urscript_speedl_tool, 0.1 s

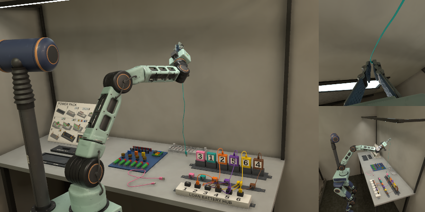R 97 131 1725, 4 -38 92, -77 57 27, 10. Base. Camera 1644, -2 26 97, 100 6 0

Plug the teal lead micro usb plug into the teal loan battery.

speedl(in_tool([0.000, 0.000, 0.000, 0.00, 0.00, 0.00]), a=5)
rq_move(254)
set_base([0.000, 0.000, 0.00])
